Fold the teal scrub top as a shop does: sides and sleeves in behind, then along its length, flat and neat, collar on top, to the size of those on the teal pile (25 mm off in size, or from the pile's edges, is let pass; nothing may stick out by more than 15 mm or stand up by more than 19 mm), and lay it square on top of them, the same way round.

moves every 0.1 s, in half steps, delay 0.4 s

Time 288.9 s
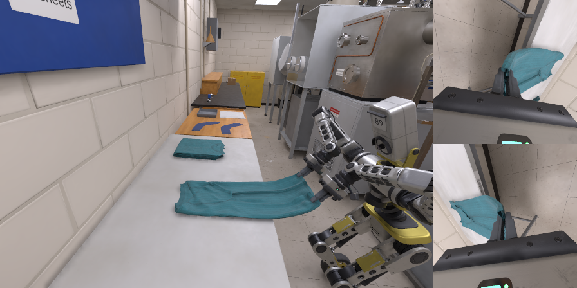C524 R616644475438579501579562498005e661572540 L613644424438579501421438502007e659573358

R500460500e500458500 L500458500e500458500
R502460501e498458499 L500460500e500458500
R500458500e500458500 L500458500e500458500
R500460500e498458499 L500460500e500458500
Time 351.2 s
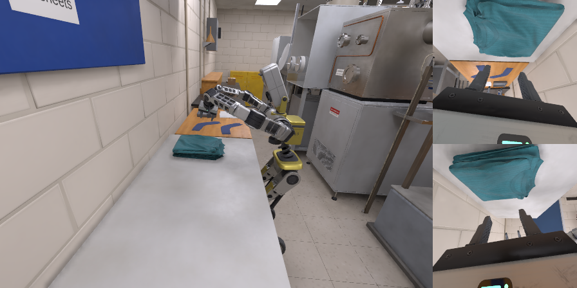C524 R493597625479568429597521491059e569576691 L487591556488579560403479509060e548567480

R511512491511504505500e513486504 L513514500492498506497
R520518483518506509500 L523524498486496511500
R523524478524506511497 L528532498483494516500
R526532476526508512500 L532536499482492518500
R528534477527508514500 L532540499480492519497
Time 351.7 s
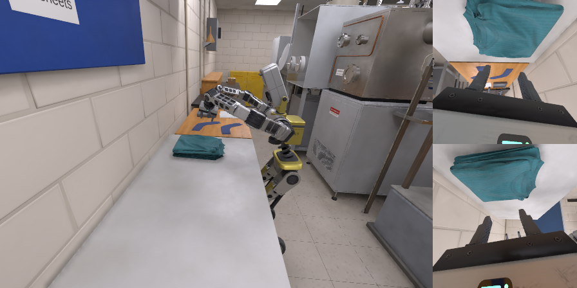C524 R493597625478569431597522491059e570576691 L487591556488579559403478509060e548567480

R528536475527508516500 L532542499480492519500e525480486
R528538475526510518496 L532544499481492522500e524478490
R526542474526512518500 L532548499483492522500e521482494
R526544476525512520497 L530552498483492522495e515482500
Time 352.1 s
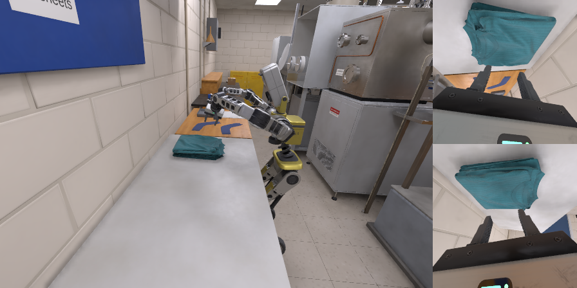C524 R498603621470577443595530491056e573573692 L493597556477584549405469508057e553565476

R523546478525512520500 L527552500484490525500
R523546478525514520500 L527554502484490525500
R523548478525514522500 L525556501486490525500
R521548479523514521495 L523554500489490524495
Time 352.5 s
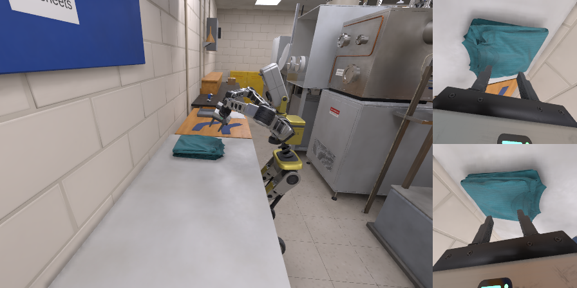C524 R504611615456581462589544491052e575568691 L499607555461585536411455508054e557561474

R518546482519516520500 L521552500489490524500
R515542484515514521500 L516550501491490522500
R510540486513512520500 L512546501494492521500
R507538490511510520497e449504439 L508542502496494520497
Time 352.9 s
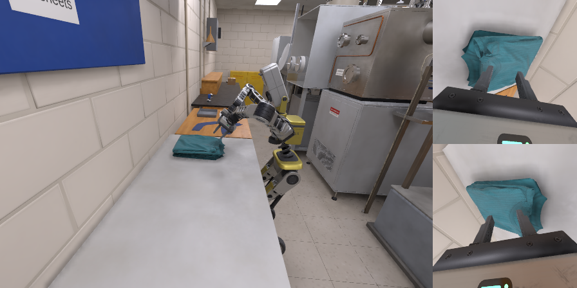C524 R510622610439578485579561493044e571561684 L506620555441578522421439507044e558557477

R500536492507506519500e458512452 L501538502499496518500e463520535
R497532495504502516500e464520467 L498532501501498517500e469522528
R494526498500502513500 L493526502502500515500
R492522498501500511500 L491520502501500511500
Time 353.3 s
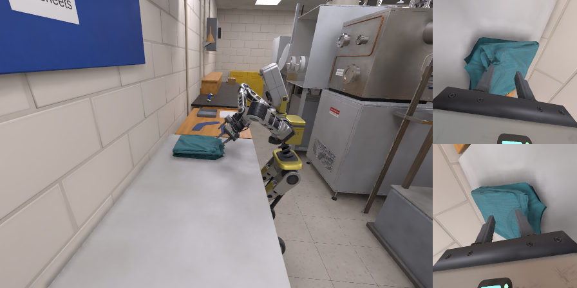C524 R513631607427568500568573494041e559559672 L509631556428568513432427507041e551558484

R492514498 L493512502500500506500
R494508500501500504500 L496506501501500504500
R498504501 L498504499
hold
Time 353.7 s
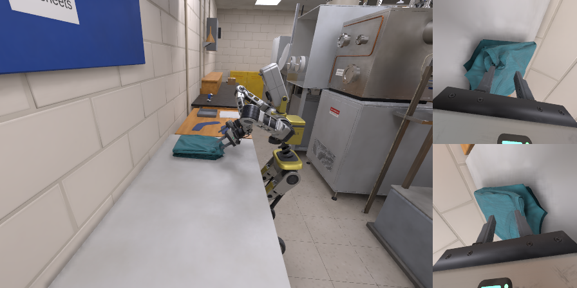C524 R512638606420560503559580494041e551563663 L508637556420559513441420505041e544563490

hold
hold
R498500499 L496500499
R498500501499500502500 L494500500499500502500
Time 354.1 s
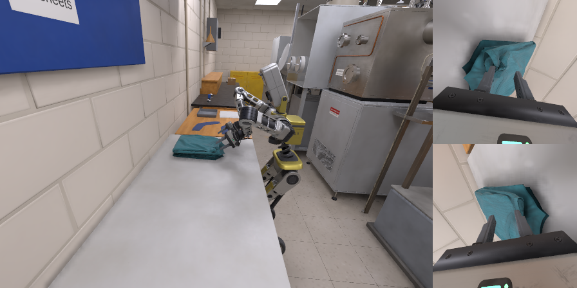C524 R511640605418557503557582495041e549566662 L508639556419557513443418505041e542566491

R495500503 L490498499
R495502503499500502500 L488498499499500502500
R493502502501500504500 L487498496501500504500
R493504504 L487500496
R493504502501500502500 L486500498501500504500
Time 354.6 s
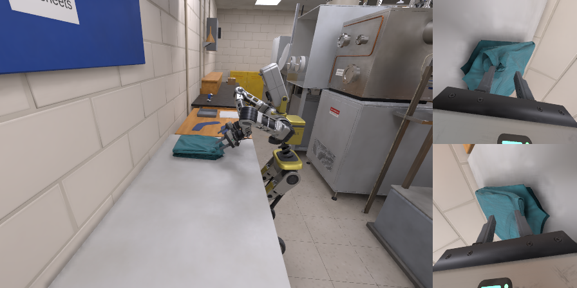C524 R511639606418557503557582495041e548566662 L507639556419557513443418505041e542566491

R493506502499500504500 L487502502
R494510500 L489506503
R496510501501500502500 L491510502499500502500
R498510501 L496510501
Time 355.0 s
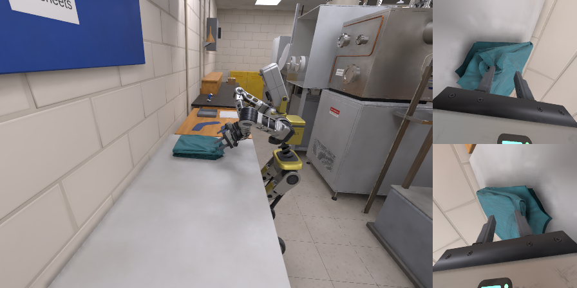C524 R509640606416555503555584495041e548567662 L504638555417555513445416505041e542566490

R498512499 L498510499
R500512500 L500512500
R500512500 L500512500
R502510501 L500510500
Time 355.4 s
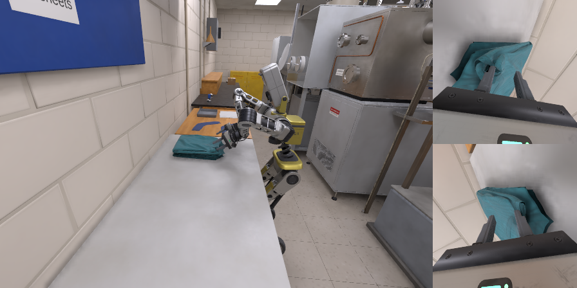C524 R508642606415553503553585495041e547569662 L502640556416553513447415505041e541568491

R502510501 L500510500
R502512501 L500510500
R502514501 L500510500e497502503
R502516501 L498508499e498500506
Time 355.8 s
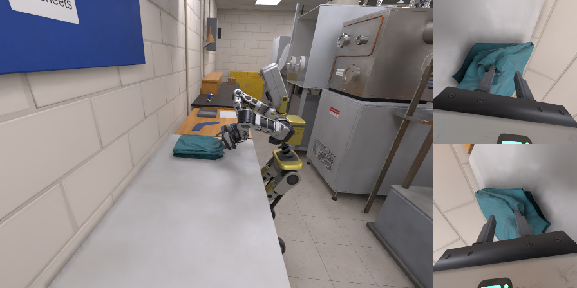C524 R508644606415553503553585495041e546570661 L501642556416553513447415505041e540570491

R502516501
R502516501499500498503 L498504501
R500516500499498496503 L498504501500500500500
L498502499
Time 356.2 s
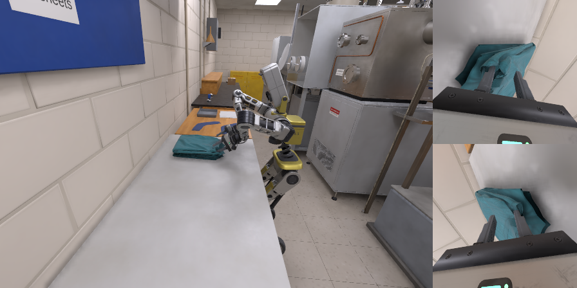C524 R508645606415552503552586495039e545571661 L502644556416553513447415505041e539571492

hold
hold
hold
R500512500500500494500
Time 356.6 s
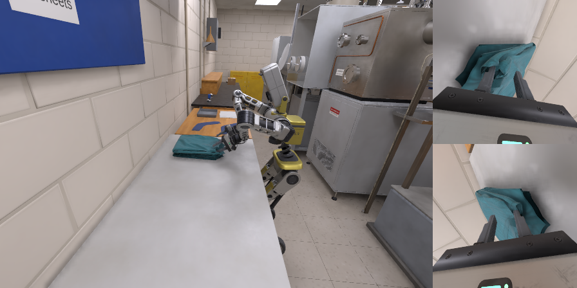C524 R508645606414551503551586495038e545572661 L502644556416553513447415505041e539571493

R500508500499500489500e506490502 L498500501e501512490
R498506501499500483500e514480510 L496498501e500516485
R498504501499500475500 L494496500e500514485
R498504501499502468500 L494496500
R496506501497502466500 L493498502501500502500
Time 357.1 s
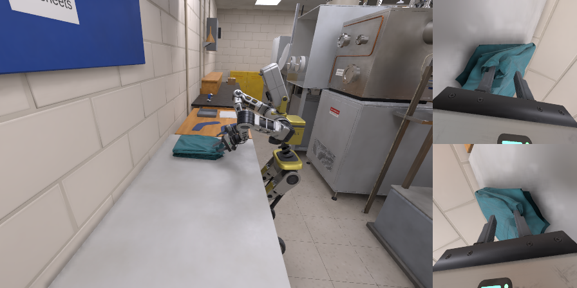C524 R508645606415552503552585495038e545571661 L502644556416553513447415505041e539571492

R496508501497502466500e515494519 L491500502
R496506501499502468500e509508519 L492500500
R498506501499502468500 L492500500499500502500
R498506499499502466500 L493500502
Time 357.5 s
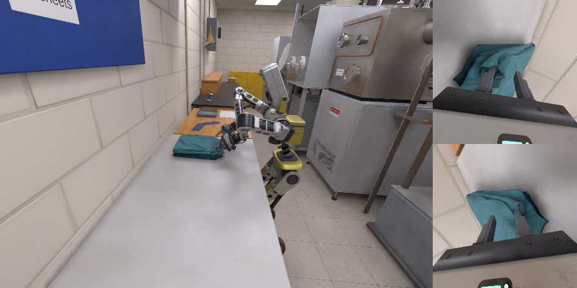C524 R507645607426567503567574494041e549567663 L501644556416553513447415505041e539574490

R496506499499500468500 L493500502499500502500
R496506499499500468500 L494498500
R498508501499500468500 L494500500
R498508501499500468500 L494500500501500502500
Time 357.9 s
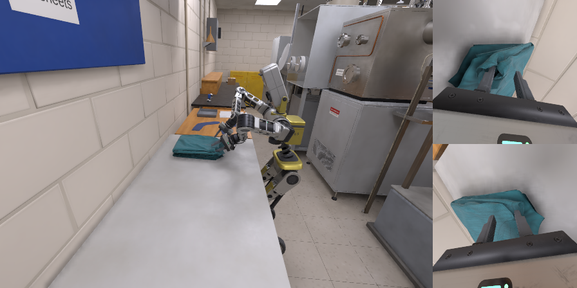C524 R506646607444583503583556492041e551566667 L499644556415552513449414505041e539574490

R498510501499502468500 L493500502
R498510499499502468500 L494500500
R498508499499500475500 L496500501
R500506500499500483494
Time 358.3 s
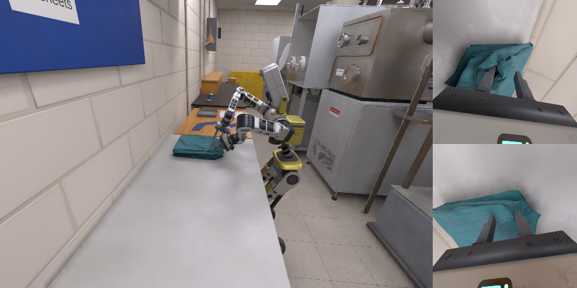C524 R506648607465594502593535492041e551567666 L498644556415551513449414505041e539575490

R502504501498500491500 L498500499
R502502501499500498494
R502500501499500502500
R502500499501500504495
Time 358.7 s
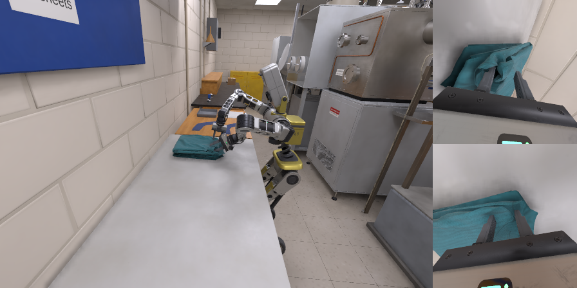C524 R505649607485599502598515491041e548570665 L497643556414550513450414504041e539575490

R504502499501500504500
hold
R502500501501500502500
R502500501
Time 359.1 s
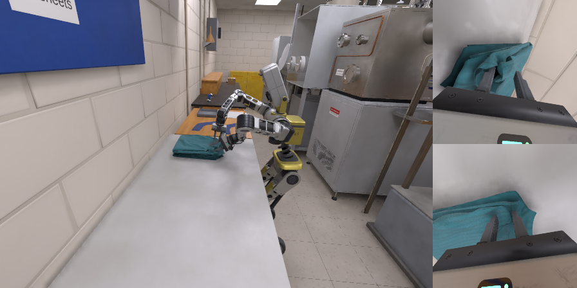C524 R506650607487599501599513491025e547571665 L496643556414550513450414504041e539575490

hold
R502502501500500500503
R502502501500500500503
R500500500500500500497
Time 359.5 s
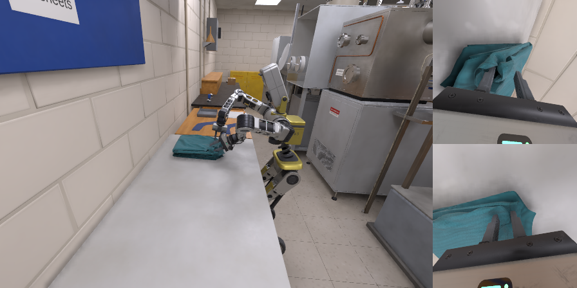C524 R506650607485599502598516491025e548571665 L496643556414550513450414504041e539575490

hold
hold
hold
R500500500499500504500
